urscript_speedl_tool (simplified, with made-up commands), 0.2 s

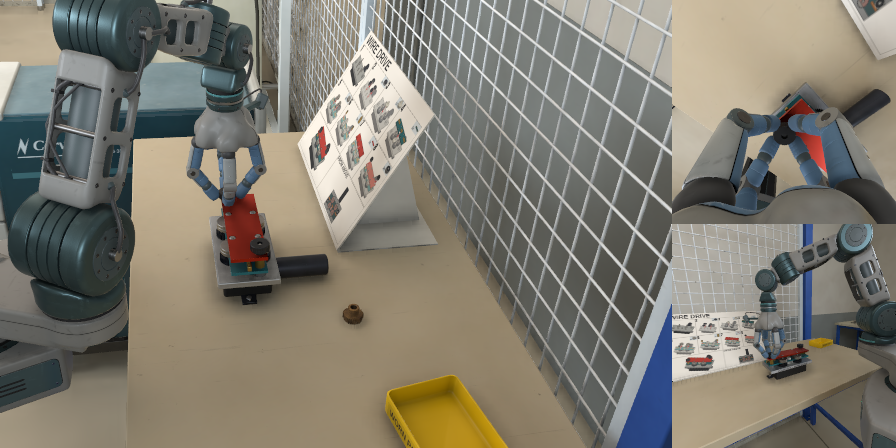R -151 662 1110, 0 100 0, 21 0 -98, 23, tips 0 -20 157, 21 0 157, 0 22 157, -22 0 157. Base. Camera 773, 3 54 84, 100 -6 0

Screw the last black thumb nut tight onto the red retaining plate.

speedl(in_tool([-0.001, 0.002, -0.005, -0.01, -0.02, 1.03]), a=5)
rq_move(212)
set_thumb([0.000, -0.041, 0.011])
set_index([0.046, 0.000, 0.015])
set_middle([0.000, 0.053, 0.016])
set_ring([-0.053, 0.000, 0.016])
set_base([0.000, 0.000, 0.00])
